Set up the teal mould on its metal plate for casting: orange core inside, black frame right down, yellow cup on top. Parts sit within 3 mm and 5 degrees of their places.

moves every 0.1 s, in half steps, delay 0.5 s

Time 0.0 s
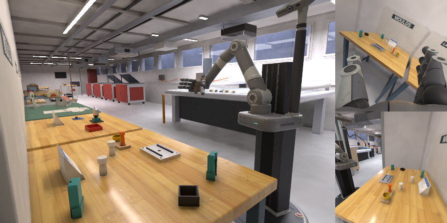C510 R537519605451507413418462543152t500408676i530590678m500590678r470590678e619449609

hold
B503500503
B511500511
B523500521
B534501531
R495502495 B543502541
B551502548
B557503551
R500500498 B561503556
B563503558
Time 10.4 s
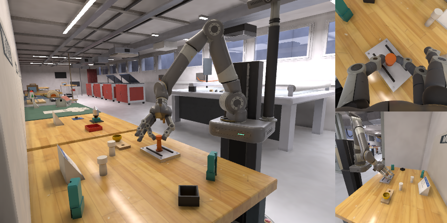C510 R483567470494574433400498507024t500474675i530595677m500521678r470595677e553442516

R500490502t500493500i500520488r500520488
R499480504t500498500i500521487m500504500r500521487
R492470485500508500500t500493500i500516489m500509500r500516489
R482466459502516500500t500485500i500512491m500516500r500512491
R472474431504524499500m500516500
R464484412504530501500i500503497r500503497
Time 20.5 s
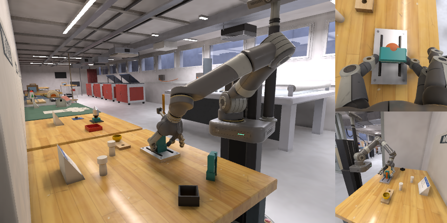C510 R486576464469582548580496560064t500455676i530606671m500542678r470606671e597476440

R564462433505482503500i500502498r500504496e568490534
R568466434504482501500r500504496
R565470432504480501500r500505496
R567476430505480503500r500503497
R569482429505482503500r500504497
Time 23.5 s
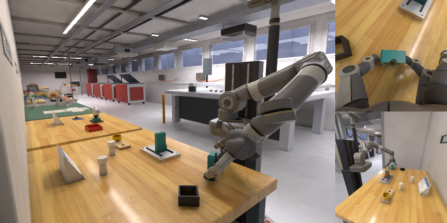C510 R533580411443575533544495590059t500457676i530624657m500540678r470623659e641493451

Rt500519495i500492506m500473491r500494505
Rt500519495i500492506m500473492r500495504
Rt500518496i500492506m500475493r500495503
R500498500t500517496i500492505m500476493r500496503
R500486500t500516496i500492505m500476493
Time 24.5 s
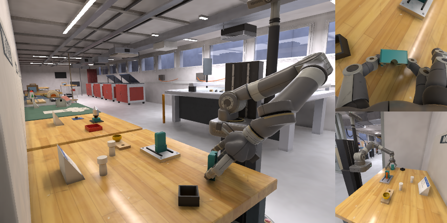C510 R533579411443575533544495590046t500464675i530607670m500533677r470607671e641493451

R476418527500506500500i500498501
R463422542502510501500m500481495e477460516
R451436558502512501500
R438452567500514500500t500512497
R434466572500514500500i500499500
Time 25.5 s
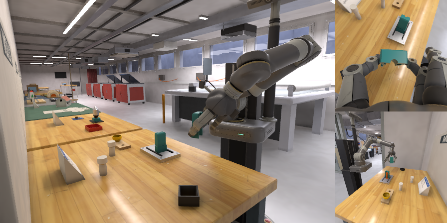C510 R520546426447576538554495584046t500464675i530598675m500533678r470603673e634475460

R433500577500512502500e452488481
R433506579500512502500e445492479
R435518576500512502500e440496476
R436528574500512500500
R440544566500514500500
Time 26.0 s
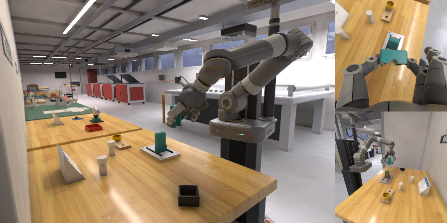C510 R501542449452576544563495578046t500464675i530595676m500533678r470603674e624470457

R447560559500514502500
R459578543500514502500
R474590527500512502500e442538459
R494584501500510500500e469538467
R515568478498506500500
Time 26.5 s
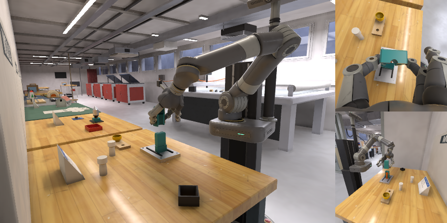C510 R483547470458576550572495569046t500464675i530595677m500533678r470603674e608467451

R521540470
R518516475
hold
R503502495
hold
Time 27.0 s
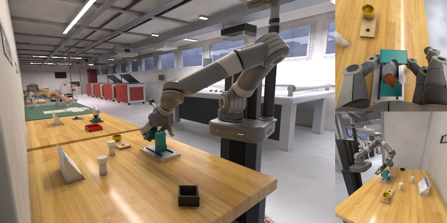C510 R476569478464575555580494560046t500464675i530595677m500533678r470603674e592476440

hold
R503510497500502498500
R507520494
R507520494
R505512495
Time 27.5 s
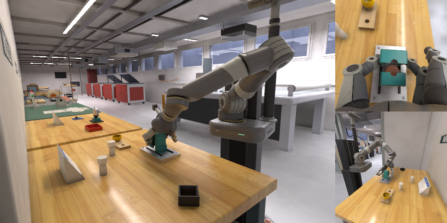C510 R479573473464575555580495560046t500464675i530595677m500533678r470603674e594480437

R504506493
R504502491
R506502490
R506502492
hold
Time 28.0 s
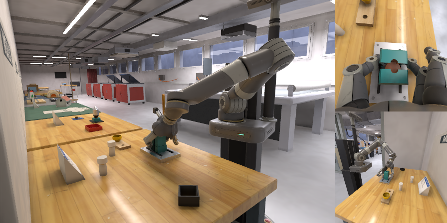C510 R480576472465576555580494559046t500464675i530595677m500533678r470603674e594482436

R501502498
hold
hold
R500500500t500509498m500486496r500504498
Rt500503499m500495499r500502499
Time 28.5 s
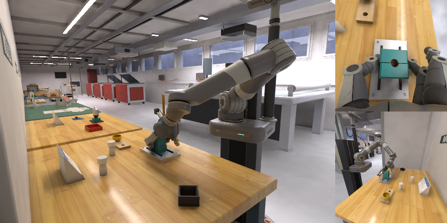C510 R481577470465576555580495559046t500464675i530595677m500533678r470603674e595483436

Rt500499500m500501500r500499500
Rt500498500m500502500r500498501
R500500500t500497500m500503500
Rt500496500m500504500
R500498500t500490500i500514492m500509500r500511493
R501488498t500492500i500517491m500507500r500514491
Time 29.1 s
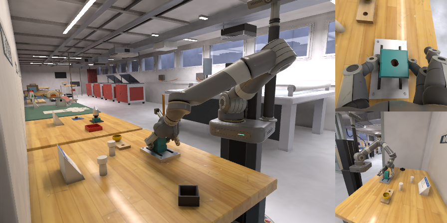C510 R481577470465576555580495559048t500463675i530595677m500534678r470605672e595483436

R503476495i500517490r500516489
R506454490t500498500i500516489m500502500r500511491
R509432487500498500500t500497500i500511491m500504500r500509492e521466526
R511416485500492500500t500495500i500511491m500506500r500507494e530456538
R509410479502484500500e538456544
R516418457502478501500e546466542
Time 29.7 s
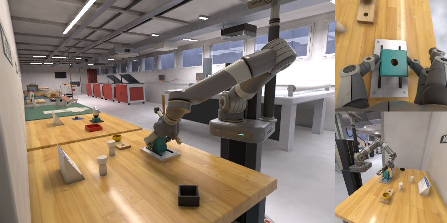C510 R482574469465576555580495559066t500454675i530610668m500543678r470615666e597482437

R524436430502474501500e550476537
R532456412502474501500
R532472405500476502500
R533484401500476500500
R533490401502476500500
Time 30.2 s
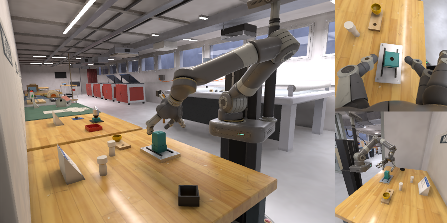C510 R485552463458576550573495568076t500450675i530624658m500549678r470625657e606471447

R533496401500478502500e519508501
R533500401500478502500
R533502401500478500500
R533506401498478500500
R532514403498478500500
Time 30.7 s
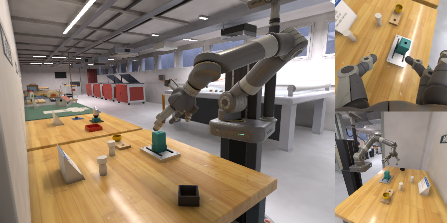C510 R494544436447575540554494584077t500449675i530624657m500549678r470625657e617470452

R532520405500476500500
R531530408500476500500
R531540410498476500500
R529554417498474500500
R525566428498474500500e504524484
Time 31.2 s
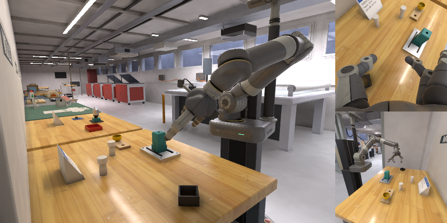C510 R503546408439574528536494593077t500449675i530624657m500549678r470625657e621475450

R517576446498478500500e504526484
R512578466498484500500e506530484
R506562484498490500500e505524488
R501540496e502514491
R499518502e499506496
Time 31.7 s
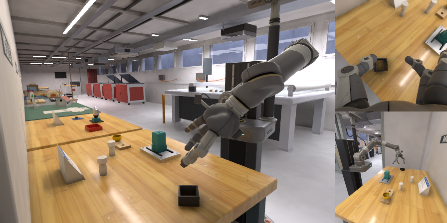C510 R511557385434574515516494599077t500449675i530624657m500549678r470625657e622481446

Re498498500
hold
R500500500500500500500
hold
R496506501
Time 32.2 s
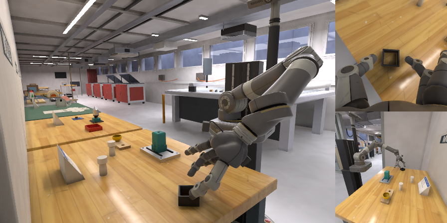C510 R513573378432573508506495600077t500449675i530624657m500549678r470625657e623488442

R492512502
R490524500
R488532501t500504500m500497500
R490528502t500512500m500488500
R494520501
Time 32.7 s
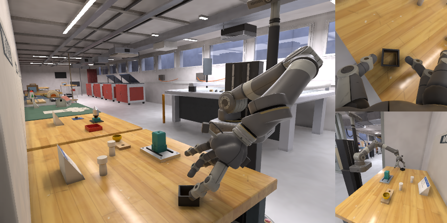C510 R513573379432573508505495600077t500449675i530624657m500549678r470625657e623489441

Rt500512500m500488500
Rt500502500m500496500
Rt500508499i500496504m500487498r500497502
Rt500516496i500493506m500475493r500494505
Rt500522495i500493506m500468490r500492506
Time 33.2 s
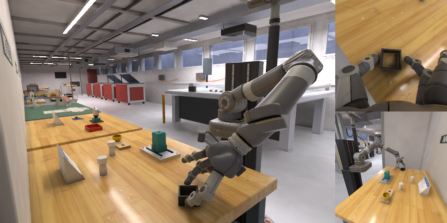C510 R511580379432573508506495600061t500457675i530624657m500541678r470625657e622492439

Rt500520495i500492506m500471491r500492506
Rt500521495i500492506r500492506
Rt500519496i500492506m500472492r500492505
Rt500518496i500492505m500474493r500492505
R500490500t500517496i500492505m500475493r500492505
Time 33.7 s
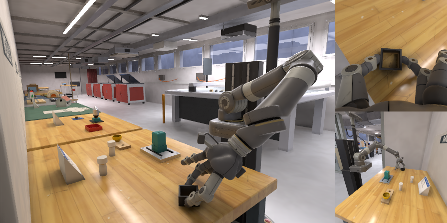C510 R511581379432573508506495600052t500460675i530620661m500536678r470621660e622492439

R499476502r500492505
R493462522500506500500t500516496i500493504m500476493r500492505
R487452547500514500500m500476494r500492504
R478452569500522500500r500492504
R473458583500526500500i500497501m500477494r500494503
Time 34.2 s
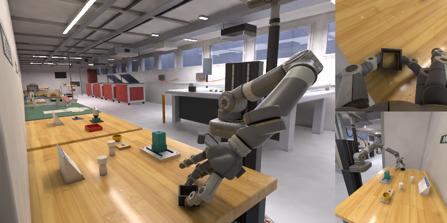C510 R511580379432573508506495600052t500461676i530608670m500536678r470609669e622492439

R473464589502526500500i500497501
R473464591502528501500
R471464592500528502500t500515497i500496501e490480509
R471466590500528500500
R469466592502528500500
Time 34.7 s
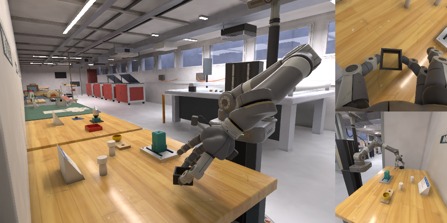C510 R506568393434573517520495598052t500461675i530600674m500536678r470596675e622485443

R469470592502528500500
R471472592502528500500
R472472594502528501500
R470474594500528502500e475488498
R470476594500528500500
